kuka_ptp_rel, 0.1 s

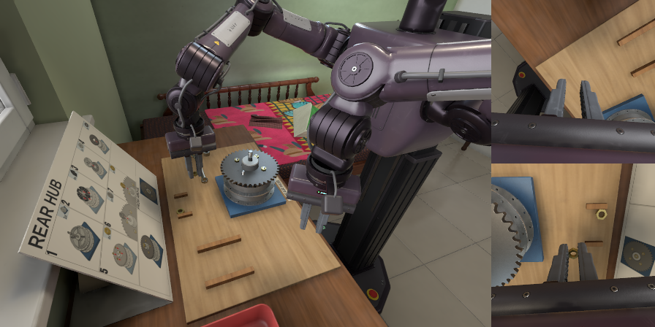R joints 112 8 -121 70 -71 29 -123, 577 -61 125, 1 0 -100, 100 8 1, 12. L joints 142 47 -133 125 -70 26 33, 399 217 168, 0 0 -100, 80 -60 0, 19. Torso joints 664. Base. Camera 633 459 552, -28 -74 -61, -94 34 2

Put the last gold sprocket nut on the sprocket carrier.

R: PTP_REL {A1 2.34, A2 1.05, A3 0.75, A4 6.35, A5 0.85, A6 -0.12, A7 3.53}
R: GRIP(6.4)
L: PTP_REL {A1 -0.10, A2 -0.01, A3 -0.04, A4 -0.02, A5 0.07, A6 -0.10, A7 0.00}
